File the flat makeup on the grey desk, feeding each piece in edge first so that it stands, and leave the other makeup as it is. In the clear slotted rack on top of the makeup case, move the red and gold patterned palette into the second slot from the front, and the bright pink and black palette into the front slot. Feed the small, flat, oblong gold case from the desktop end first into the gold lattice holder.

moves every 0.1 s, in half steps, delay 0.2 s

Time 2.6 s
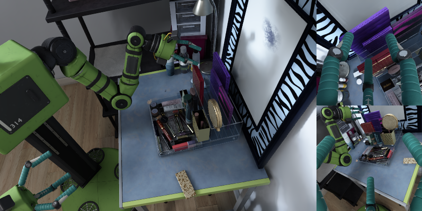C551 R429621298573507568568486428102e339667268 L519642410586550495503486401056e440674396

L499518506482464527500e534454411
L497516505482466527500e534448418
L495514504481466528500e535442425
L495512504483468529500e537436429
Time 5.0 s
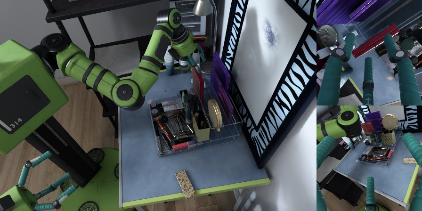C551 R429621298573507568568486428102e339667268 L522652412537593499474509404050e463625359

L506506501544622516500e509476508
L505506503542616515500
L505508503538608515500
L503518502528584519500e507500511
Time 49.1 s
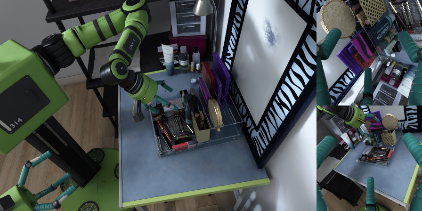C551 R429621298573507568568486428102e339667268 L491650365559581507421559484090e471600430

hold
hold
hold
hold
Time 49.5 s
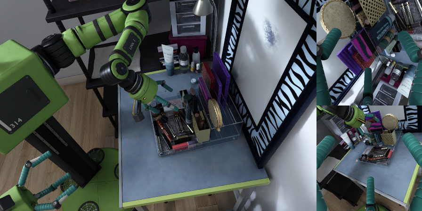C551 R429621298573507568568486428102e339667268 L491650365558581507421559484090e471600430

done
